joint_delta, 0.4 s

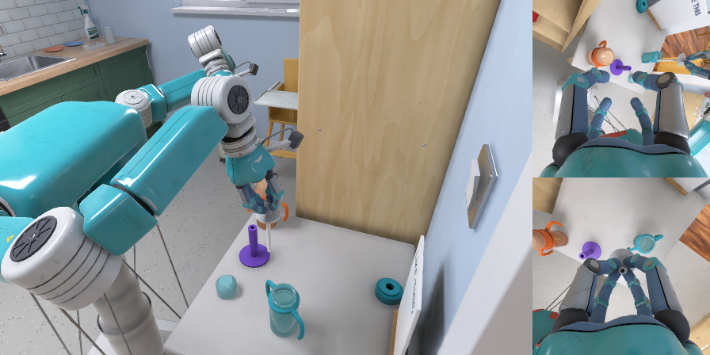R joints 101 42 -57 84 -89 100 -1, 525 -106 269, 26 9 -96, -41 -89 -20, 8, tips 0 -11 123, 13 0 123, 0 11 124, -9 0 123. L joints 75 69 -24 127 -83 88 54, 401 180 299, 46 -44 -77, 76 -25 60, 46, tips 0 29 123, 30 0 123, 0 -30 123, -29 0 123. Torso joints 398. Base. Camera 630 -585 657, -17 81 -56, 98 19 -3

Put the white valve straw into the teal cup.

R470548486462472487487492t500506497i492500496m502490495r510500495 L500500500500500500500499t500499500i500500500m500500500r499500501
